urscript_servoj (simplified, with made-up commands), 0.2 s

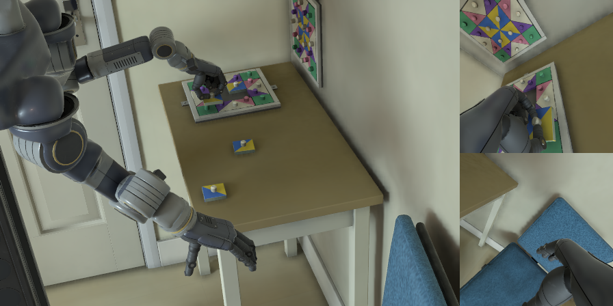R joints -37 35 91 133 -4 -111 -63, 342 -318 92, 0 0 -100, 100 0 0, 96, tips 15 -12 123, 21 106 124, 4 106 125, -13 107 122, -28 104 102. L joints 90 53 -84 101 37 -66 27, 470 431 52, 3 1 -100, -94 -34 -4, 3, tips 17 -33 106, 18 -58 108, 7 -43 69, -10 -41 62, -22 -39 56. Torso joints 529. Base. Camera 227 -1346 1001, 13 83 -54, 97 -21 -9
right: servoj([-0.6381, 0.6187, 1.5929, 2.3128, -0.0668, -1.9429, -1.1078])
right: rq_move(0)
right: set_thumb([0.015, -0.012, 0.123])
right: set_index([0.021, 0.106, 0.124])
right: set_middle([0.004, 0.106, 0.125])
right: set_ring([-0.013, 0.107, 0.122])
right: set_little([-0.028, 0.104, 0.102])
left: servoj([1.5690, 0.9171, -1.4654, 1.7607, 0.6430, -1.1485, 0.4680])
left: rq_move(247)
left: set_thumb([0.017, -0.033, 0.106])
left: set_index([0.018, -0.058, 0.108])
left: set_middle([0.007, -0.043, 0.069])
left: set_ring([-0.010, -0.041, 0.062])
left: set_little([-0.022, -0.039, 0.056])
set_torso([0.529])
set_base([0.000, 0.000, 0.0000])

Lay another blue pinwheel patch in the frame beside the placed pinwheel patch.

left: servoj([1.5353, 0.9801, -1.4062, 1.5917, 0.7576, -1.0647, 0.3455])
left: rq_move(251)
left: set_index([0.018, -0.057, 0.107])
left: set_ring([-0.010, -0.041, 0.061])
left: set_little([-0.021, -0.039, 0.057])
set_base([0.000, 0.000, -0.0001])
